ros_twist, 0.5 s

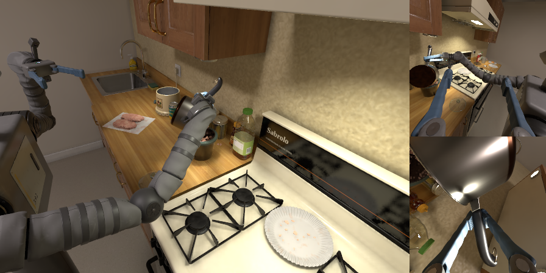R 750 190 320, 48 86 -15, -58 45 68, 11. L 224 265 447, 58 -81 -7, -81 -58 2, 124. Camera 355 -624 704, 36 75 -55, 91 -42 2

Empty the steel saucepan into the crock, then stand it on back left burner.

right_twist: {linear: {x: 0.050, y: -0.040, z: -0.032}, angular: {x: 0.20, y: 0.26, z: 0.01}}
right_gripper: {position: 0.000}
left_twist: {linear: {x: 0.000, y: 0.000, z: 0.000}, angular: {x: 0.00, y: 0.00, z: 0.00}}
left_gripper: {position: 0.124}
